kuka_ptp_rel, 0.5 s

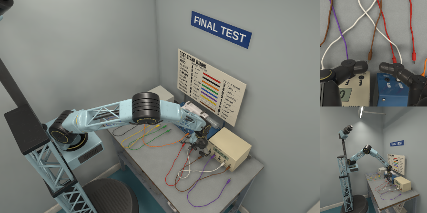R joints 57 60 33 92 -42 41 -97, 665 -404 96, 3 3 -100, -3 100 3, 21, tips 0 -23 158, 30 124 157, 0 21 160, -30 125 157. Torso joints 630. Camera -34 -911 1326, 45 56 -69, 76 -65 -4

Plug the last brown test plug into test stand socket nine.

PTP_REL {A1 -2.81, A2 3.06, A3 -4.28, A4 -1.08, A5 -0.62, A6 -4.43, A7 6.46}
